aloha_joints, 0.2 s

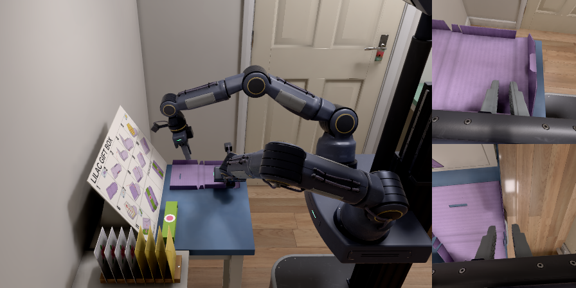R joints -4 66 -16 42 -6 87 -1, 609 -231 50, -26 0 -97, 1 -100 0, 24. L joints 0 61 30 97 -18 20 -59, 456 -119 17, 1 -65 -76, -100 -1 0, 16. Torso joints 471. Base. Camera 531 928 880, -2 -83 -56, -100 2 1
[0.000, 1.071, 0.518, 1.696, -0.315, 0.347, -1.024, 0.14, -0.076, 1.143, -0.280, 0.737, -0.102, 1.523, -0.021, 0.22, 0.471, 0.000, 0.000, 0.000]

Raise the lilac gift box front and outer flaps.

[-0.006, 1.078, 0.508, 1.691, -0.318, 0.348, -1.022, 0.14, -0.067, 1.163, -0.280, 0.742, -0.103, 1.497, -0.023, 0.22, 0.471, 0.000, 0.000, 0.000]
